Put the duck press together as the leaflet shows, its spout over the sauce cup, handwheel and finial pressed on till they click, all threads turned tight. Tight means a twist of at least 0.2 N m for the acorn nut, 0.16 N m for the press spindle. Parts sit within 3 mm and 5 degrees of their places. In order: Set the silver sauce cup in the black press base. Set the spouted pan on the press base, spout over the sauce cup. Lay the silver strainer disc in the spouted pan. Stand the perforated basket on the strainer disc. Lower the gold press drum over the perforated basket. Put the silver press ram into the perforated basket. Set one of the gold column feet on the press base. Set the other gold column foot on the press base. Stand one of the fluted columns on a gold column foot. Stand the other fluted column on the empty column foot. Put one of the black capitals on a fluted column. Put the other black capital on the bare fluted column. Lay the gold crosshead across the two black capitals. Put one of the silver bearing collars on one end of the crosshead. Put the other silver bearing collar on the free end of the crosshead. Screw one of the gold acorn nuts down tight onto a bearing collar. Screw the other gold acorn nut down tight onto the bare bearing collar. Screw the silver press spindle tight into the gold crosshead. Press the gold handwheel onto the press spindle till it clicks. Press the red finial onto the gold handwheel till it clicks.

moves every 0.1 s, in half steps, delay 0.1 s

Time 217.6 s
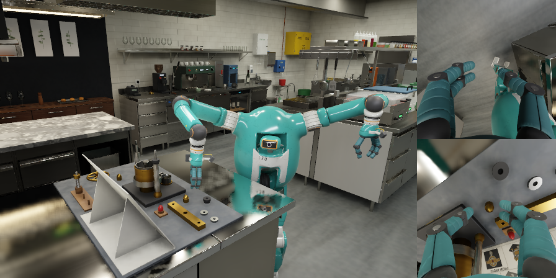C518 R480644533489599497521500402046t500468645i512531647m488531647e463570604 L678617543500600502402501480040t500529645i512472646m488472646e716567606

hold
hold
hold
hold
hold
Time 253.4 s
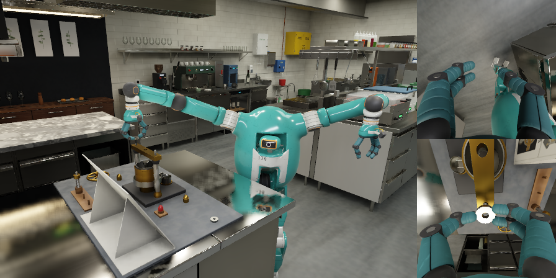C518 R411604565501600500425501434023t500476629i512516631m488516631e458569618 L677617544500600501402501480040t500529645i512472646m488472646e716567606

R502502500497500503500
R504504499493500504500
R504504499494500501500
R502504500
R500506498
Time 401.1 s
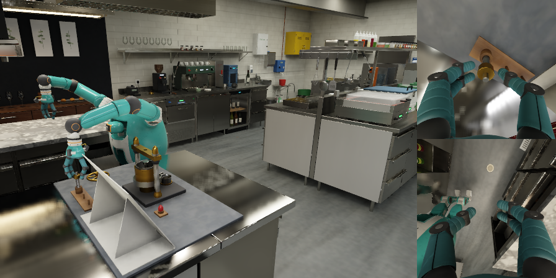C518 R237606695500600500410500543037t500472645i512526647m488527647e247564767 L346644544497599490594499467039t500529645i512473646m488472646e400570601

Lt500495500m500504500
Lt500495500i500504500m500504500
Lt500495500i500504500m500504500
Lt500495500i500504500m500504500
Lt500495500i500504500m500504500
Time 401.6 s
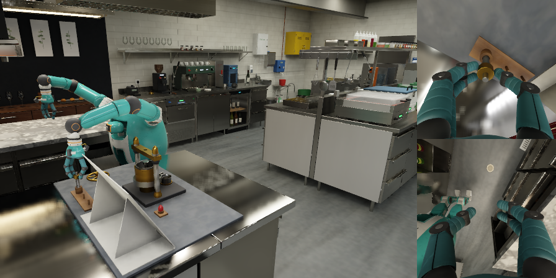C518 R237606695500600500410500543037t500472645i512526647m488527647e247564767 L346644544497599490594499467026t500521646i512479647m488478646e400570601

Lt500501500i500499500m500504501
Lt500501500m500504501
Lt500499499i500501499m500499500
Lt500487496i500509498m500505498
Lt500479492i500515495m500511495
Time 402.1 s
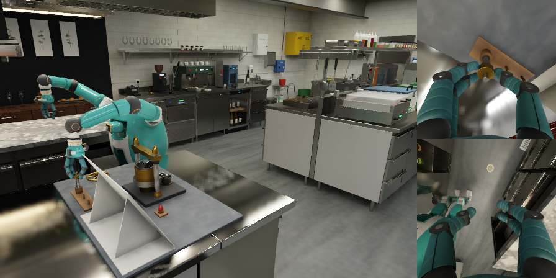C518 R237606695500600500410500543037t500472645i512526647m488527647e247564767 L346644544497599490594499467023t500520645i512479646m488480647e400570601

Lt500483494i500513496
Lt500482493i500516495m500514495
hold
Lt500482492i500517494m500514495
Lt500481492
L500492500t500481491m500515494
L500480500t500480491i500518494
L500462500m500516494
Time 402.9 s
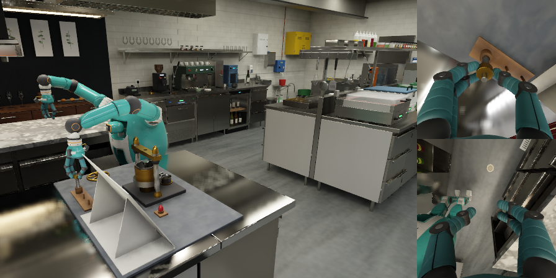C518 R237606695500600500410500543037t500472645i512526647m488527647e247564767 L346643544497600490594499467020t500518645i512479646m488481646e400569602

L500444500500498500500t500479491i500519493
L510426498500492500500t500477489i500521492m500518493
L527416494500482500500t500476488m500519492
L545414490500476500500
L556420492500476500500
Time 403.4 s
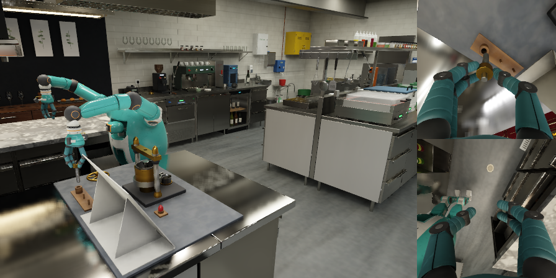C518 R237606695500600500410500543037t500472645i512526647m488527647e247564767 L350625543498599490597499476020t500517645i512480646m488481646e402562604

L563426490500478500500
L566430491502478500500
L570432493502476500500
L572434494500476500500
L577438495500476500500e541486509
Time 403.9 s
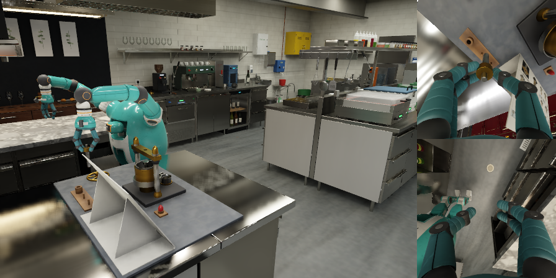C518 R237606695500600500410500543037t500472645i512526647m488527647e247564767 L367606541500600490600500498020t500517645i512480646m488481646e412555608

L580442499500476500500
L582448500502474500500
L582448502502474500500
L585456504500474498500
L587460505500474498500i500522491
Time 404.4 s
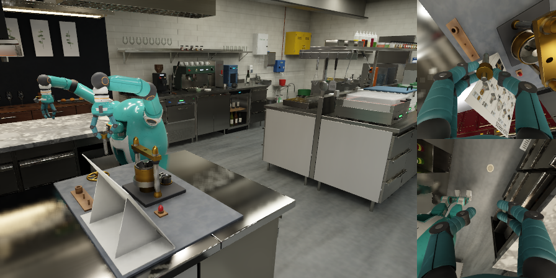C518 R237606695500600500410500543037t500472645i512526647m488527647e247565767 L390591541502600491598500521020t500517645i512480646m488481646e423552611

L590464509502472500500
L591470512502470500500
L590480517500470500500
L590488519500468500500
L582498519500468500500
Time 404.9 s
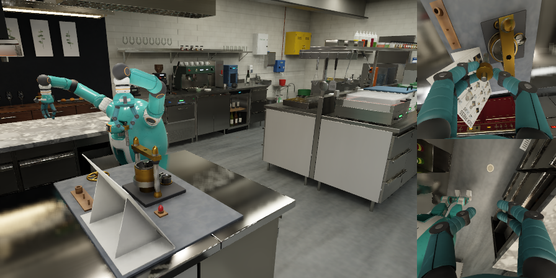C518 R237606695500600500410500543037t500472645i512526647m488527647e247565767 L417583545505600492587500550020t500517645i512480646m488481646e437551615

L565508516502472500500
L544516513502478500500
L523520509500484500500
L509518504500490500500
L502508502
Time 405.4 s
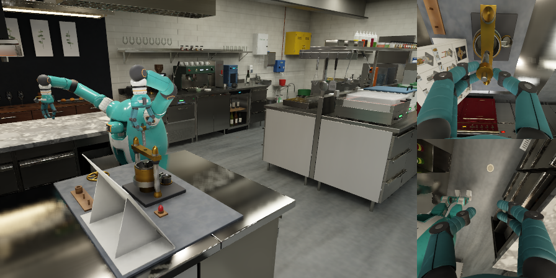C518 R237606695500600500410500543037t500472645i512526647m488527647e247565767 L427587548506600494576500565020t500517645i512480646m488481646e447554618

hold
hold
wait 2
L502502500498500502500
L502504502
L502506502498500502500
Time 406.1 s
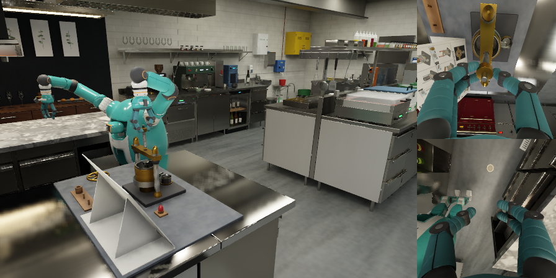C518 R237606695500600500410500543037t500472645i512526647m488527647e247565767 L428588548505600493576501566020t500517645i512480646m488481646e448555619

L500506502
L500508500
L500508500
L500510500
L500508500t500477489
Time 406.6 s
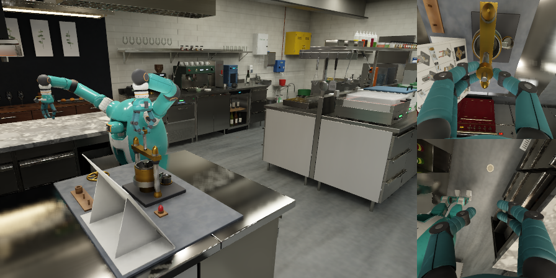C518 R237606695500600500410500543037t500472645i512526647m488527647e247565767 L428591548504600493576501565020t500517645i512480646m488481646e450556619

L500504500
hold
hold
L500512502
L500524502
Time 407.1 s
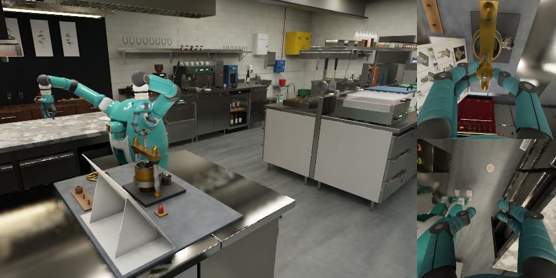C518 R237606695500600500410500543037t500472645i512526647m488527647e247565767 L428593548504600493576501565020t500517645i512480646m488481646e451557619

L500528500
L498524500e514518497
L498516500
L500510500
L500508500
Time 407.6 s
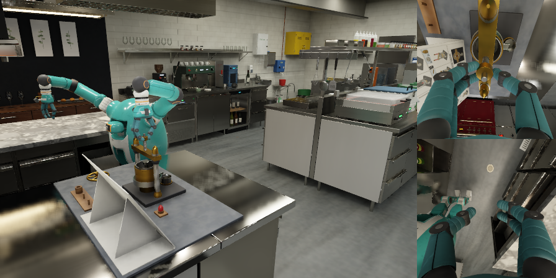C518 R237606695500600500410500543037t500472645i512526647m488527647e247564767 L428599548504600493576501565020t500517645i512480646m488481646e454560618

L500504500
hold
L500502500500508500500
L500502500500546500500
L502502498502584502500
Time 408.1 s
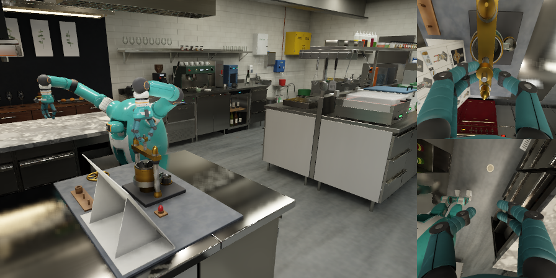C518 R237606695500600500410500543037t500472645i512526647m488527647e247564767 L428599548503600492584501554020t500517645i512480646m488481646e454561619

L501502496504604499500
L501502496504608499500
L499502496503608497500
L499502494502608498500
L497502495502608498500
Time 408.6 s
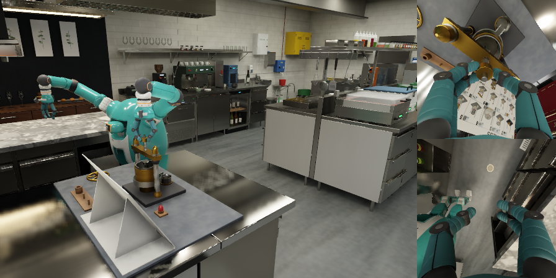C518 R237606696500600500410500543037t500472645i512526647m488527647e247564767 L428599547498600496591501460020t500517645i512480646m488482646e453562617

L497502495502608498500e484498491
L497502495501608496500
L495502497501608496500t500477490i500523491
L495502497499608496500e490496492
L495502497499608496500
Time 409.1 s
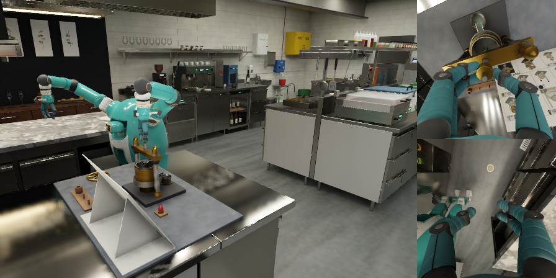C518 R237605696500600500410500543037t500472645i512526647m488527647e247564767 L427599547498600501505501400020t500518645i512480646m488482646e450562615

L496502499497608497500
L494502499497608497500e502498500
L494502499497608497500
L496502499500608498500
L496502501500608500500
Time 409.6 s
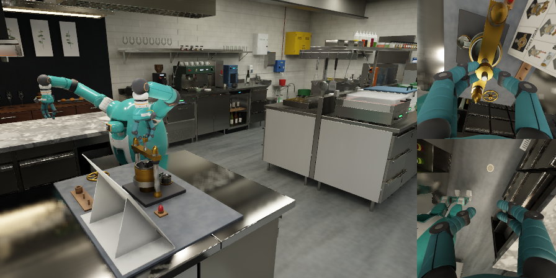C518 R237606696500600500410500543037t500472645i512526647m488527647e247564767 L426600547501600501424501435020t500517645i512480646m488482645e450562614

L496502501498608500500
L497502503498610500500e508500500
L497502503500610498500
L498502502500608498500
L498502502500608500500
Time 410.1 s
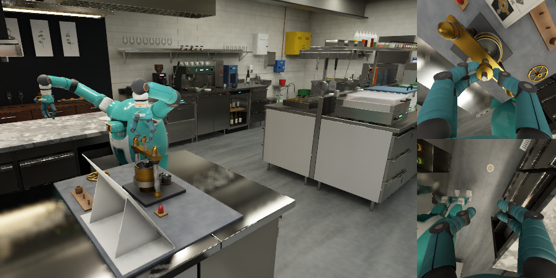C518 R237606696500600500410500543037t500472645i512526647m488527647e247564767 L427600548501600501404501530020t500517645i512480646m488481645e451564614

L498502502500608500500
L500502502500608500500e506500501
L500502502500608500500
L500502502500610500500
L500502500500610500500t500478490i500524490
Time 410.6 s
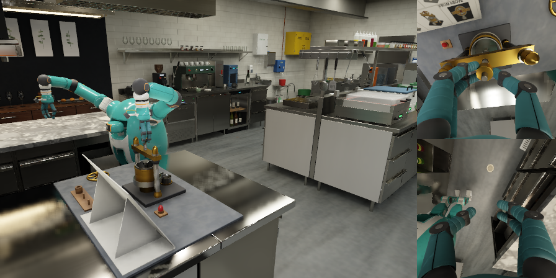C518 R237606695500600500410500543037t500472645i512526647m488527647e247564767 L427600548501600500474500597020t500517645i512480646m488481645e452565615

L500502500500602500500
L500502500500564500500e504498499
hold
hold
hold
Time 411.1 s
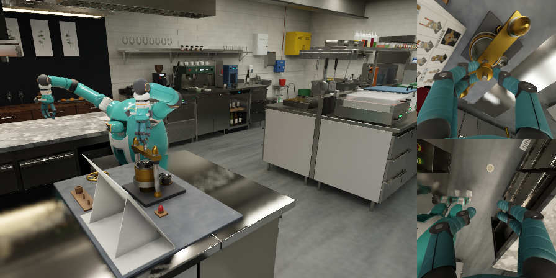C518 R237606695500600500410500543037t500472645i512526647m488527647e247564767 L428600548501600500522500597022t500519645i512479647m488481646e452565615

Lt500488496i500512496m500509497
Lt500500499i500501500m500501500
Lt500502500i500499500m500499500
Lt500503500i500498500m500498500
Lt500503500i500497500m500497500
Lt500506500i500496500m500495500
L500502502m500495500
Li500499500m500496501
L500500500500478500500m500499501
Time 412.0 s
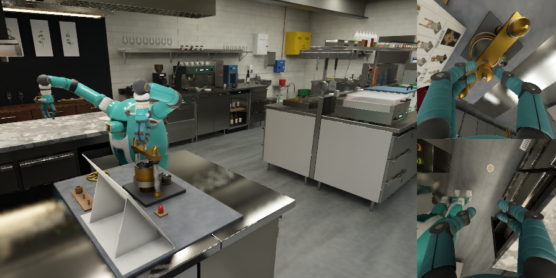C518 R237606696500600500410500543037t500472645i512526647m488527647e247564767 L427601549501600500522500598034t500525645i512474647m488475646e453565615

L498498498500436500500
L496498499500406502500
L496500499500398502500m500501500e496492499
L498500498500396500500
L497498497500396500500
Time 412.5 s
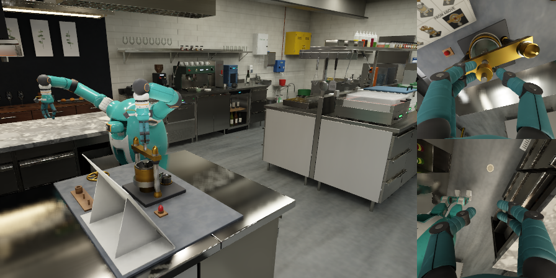C518 R237605695500600500410500543037t500472645i512526647m488527647e247564767 L427600548501600500446500584034t500526645i512475647m488475647e452564615

L497500497500396500500
L497498497500396500500
L500498498500396500500
L502500498500396500500e498492500
L502500498498398500500
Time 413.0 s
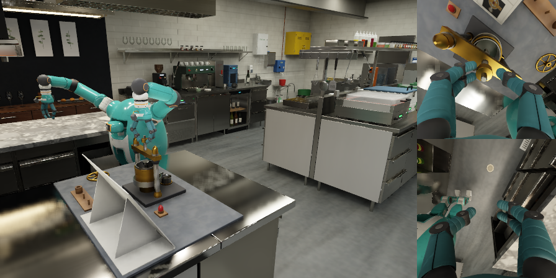C518 R237606695500600500410500543037t500472645i512526647m488527647e247564767 L426600548501600501401501512034t500526645i512475647m488475647e450563614

L502498498498396500500
L502496498500396500500
L502498500500396500500
L502500500500396500500e501492504
L502500500500396502500
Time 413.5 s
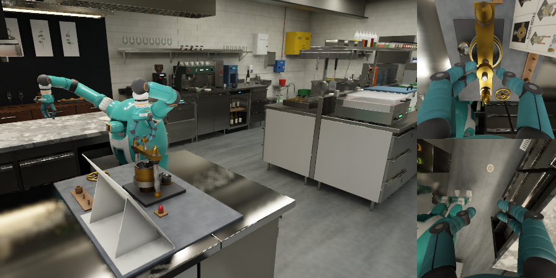C518 R237606695500600500410500543037t500472645i512526647m488527647e247564767 L427599547501600500434501425034t500526645i512475647m488475647e450562615

L502500500500398500500
L500502500500398500500
L500500500498396500500
L500498502498396500500e503492503
L502500502500396500500
